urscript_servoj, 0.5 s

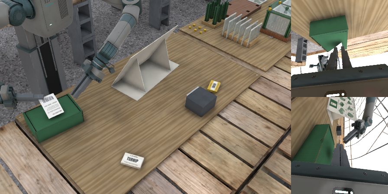R joints 0 103 -72 123 -120 -59 -87, 372 -412 133, 76 63 -11, 21 -8 98, 0. L joints 89 -3 -104 79 130 -37 -54, 507 -323 153, -27 -72 -64, 93 -38 3, 13. Torso joints 760. Base. Camera 1313 -1022 1083, -38 63 -68, 85 53 2
servoj([-0.0082, 1.7912, -1.2535, 2.1476, -2.0947, -1.0246, -1.5128]) # right
rq_move(255) # right
servoj([1.5550, -0.0569, -1.8080, 1.3758, 2.2656, -0.6383, -0.9375]) # left
rq_move(229) # left
set_torso([0.760])
set_base([0.000, 0.000, 0.0000])

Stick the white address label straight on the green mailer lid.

servoj([-0.0174, 1.7010, -1.2553, 2.0767, -2.1197, -1.0210, -1.5348]) # right
servoj([1.4610, -0.2922, -1.8510, 1.1479, 2.2482, -0.5931, -0.9423]) # left
set_base([0.000, 0.000, 0.0001])
